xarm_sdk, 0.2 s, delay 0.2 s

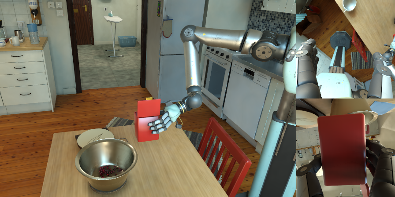R 432 -620 996, 67 -63 -40, 72 69 11, 75, tips 0 -50 145, 23 43 147, 0 43 147, -23 43 147. L 479 -85 1397, 0 0 -100, 0 -100 0, 126, tips 0 76 145, 23 -74 147, 0 -74 147, -23 -74 147. Camera 1233 -208 1558, -79 -42 -43, -48 87 3
right.set_servo_cartesian([431.8, -620.0, 996.2, 164.7, 65.6, 120.0])
right.set_gripper_position(508)
right.move_thumb(0.0, -50.3, 144.9)
right.move_index(23.0, 42.9, 146.6)
right.move_middle(0.0, 42.7, 146.5)
right.move_ring(-23.0, 42.5, 146.5)
left.set_servo_cartesian([479.1, -85.4, 1396.7, -179.9, 0.2, 0.0])
left.set_gripper_position(850)
left.move_thumb(0.0, 75.7, 144.9)
left.move_index(23.0, -74.1, 146.5)
left.move_middle(0.0, -74.1, 146.5)
left.move_ring(-23.0, -74.1, 146.5)

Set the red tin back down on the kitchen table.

right.set_servo_cartesian([397.2, -613.4, 917.4, 180.2, 65.6, 136.1])
right.set_gripper_position(410)
right.move_thumb(0.0, -36.3, 144.5)
right.move_index(23.0, 35.3, 146.0)
right.move_middle(0.0, 35.3, 146.0)
right.move_ring(-23.0, 35.1, 146.0)
left.set_servo_cartesian([477.7, -86.5, 1397.1, -179.9, 0.1, 0.0])
